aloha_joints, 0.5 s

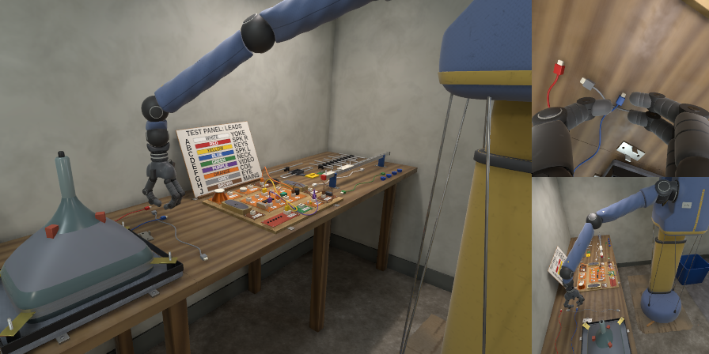R joints 45 70 -81 51 -54 9 -49, 540 -942 767, 0 0 -100, -52 85 0, 23, tips 0 -23 158, 15 22 160, -15 22 160. Torso joints 920. Base. Camera 960 194 1232, -59 -75 -29, -78 62 0
[0.777, 1.220, -1.406, 0.890, -0.940, 0.151, -0.850, 0.15, 0.000, -0.023, 0.158, 0.015, 0.022, 0.160, -0.015, 0.022, 0.160, 0.920, 0.000, 0.000, 0.000]

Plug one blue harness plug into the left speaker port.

[0.755, 1.162, -1.418, 0.810, -0.904, 0.166, -0.886, 0.15, 0.000, -0.023, 0.159, 0.015, 0.023, 0.160, -0.015, 0.023, 0.160, 0.920, 0.000, 0.000, 0.000]
